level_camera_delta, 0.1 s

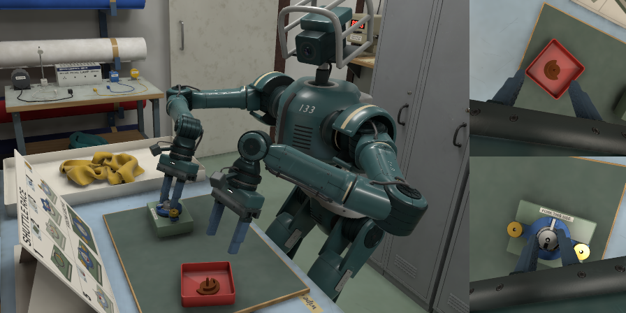R -164 579 1036, -23 92 -33, -79 2 62, 30. L -9 507 755, -29 93 -21, -59 0 81, 70. Base. Camera 659, 1 39 92, 100 -3 0

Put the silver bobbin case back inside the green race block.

R500500500500500500516 L500500500
